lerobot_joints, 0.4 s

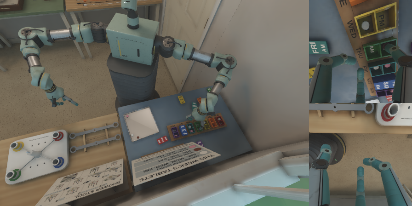R joints 97 65 -103 109 -120 99 -77, 443 -365 99, 0 0 -100, 1 -100 0, 62, tips 0 -85 146, 13 8 147, -14 8 147. L joints 69 91 -85 111 -122 88 37, 328 513 38, 0 0 -100, 74 67 0, 59, tips 0 72 146, 18 -10 133, -18 -10 133. Torso joints 316. Base. Camera 759 252 959, -47 -4 -88, -22 97 7
{"right_j1.pos": 96.6, "right_j2.pos": 64.9, "right_j3.pos": -103.3, "right_j4.pos": 109.0, "right_j5.pos": -119.8, "right_j6.pos": 98.7, "right_j7.pos": -77.0, "right_grip.pos": 44, "right_thumb_x.pos": 0.0, "right_thumb_y.pos": -85.3, "right_thumb_z.pos": 146.4, "right_index_x.pos": 13.5, "right_index_y.pos": 7.9, "right_index_z.pos": 146.8, "right_middle_x.pos": -13.7, "right_middle_y.pos": 8.1, "right_middle_z.pos": 146.6, "left_j1.pos": 68.6, "left_j2.pos": 90.6, "left_j3.pos": -85.2, "left_j4.pos": 111.0, "left_j5.pos": -121.7, "left_j6.pos": 88.3, "left_j7.pos": 37.2, "left_grip.pos": 42, "left_thumb_x.pos": 0.0, "left_thumb_y.pos": 72.4, "left_thumb_z.pos": 146.5, "left_index_x.pos": 17.6, "left_index_y.pos": -10.0, "left_index_z.pos": 132.9, "left_middle_x.pos": -17.8, "left_middle_y.pos": -9.9, "left_middle_z.pos": 132.8, "t1.pos": 316.4, "forward.pos": 0.0, "left.pos": 0.0, "turn_left.pos": 0.0}

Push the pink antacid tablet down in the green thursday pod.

{"right_j1.pos": 96.6, "right_j2.pos": 64.9, "right_j3.pos": -103.3, "right_j4.pos": 109.0, "right_j5.pos": -119.9, "right_j6.pos": 98.7, "right_j7.pos": -77.0, "right_grip.pos": 43, "right_thumb_x.pos": 0.0, "right_thumb_y.pos": -84.6, "right_thumb_z.pos": 146.4, "right_index_x.pos": 13.3, "right_index_y.pos": 7.7, "right_index_z.pos": 146.7, "right_middle_x.pos": -13.7, "right_middle_y.pos": 8.0, "right_middle_z.pos": 146.6, "left_j1.pos": 68.1, "left_j2.pos": 90.7, "left_j3.pos": -85.5, "left_j4.pos": 111.6, "left_j5.pos": -121.8, "left_j6.pos": 87.5, "left_j7.pos": 38.1, "left_grip.pos": 42, "left_thumb_x.pos": 0.0, "left_thumb_y.pos": 72.4, "left_thumb_z.pos": 146.5, "left_index_x.pos": 17.8, "left_index_y.pos": -10.2, "left_index_z.pos": 133.0, "left_middle_x.pos": -17.7, "left_middle_y.pos": -10.0, "left_middle_z.pos": 132.9, "t1.pos": 316.4, "forward.pos": 0.1, "left.pos": 0.0, "turn_left.pos": 0.0}
